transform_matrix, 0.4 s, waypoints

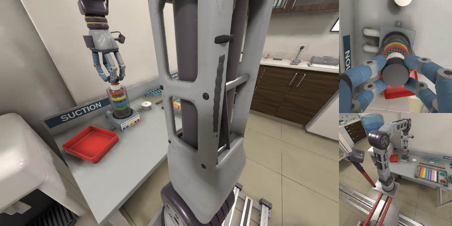R 750 -92 223, 1 0 -100, -99 -14 -1, 23, tips 19 -20 147, 18 20 147, -18 19 147, -18 -19 147. Base. Camera 304 120 358, 51 -65 -57, -79 -61 0
matrix: 0.138 -0.990 0.010 0.750 -0.990 -0.138 -0.005 -0.092 0.006 -0.010 -1.000 0.223; gripper: 0.023; thumb: 0.019 -0.020 0.147; index: 0.018 0.020 0.147; middle: -0.018 0.019 0.147; ring: -0.018 -0.019 0.147
base: 0.000 0.000 0.000

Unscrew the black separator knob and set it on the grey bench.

matrix: 0.713 -0.701 0.010 0.750 -0.701 -0.713 0.002 -0.092 0.006 -0.008 -1.000 0.223; gripper: 0.003; thumb: 0.019 0.000 0.139; index: 0.018 -0.009 0.134; middle: -0.018 -0.007 0.135; ring: -0.018 0.009 0.134
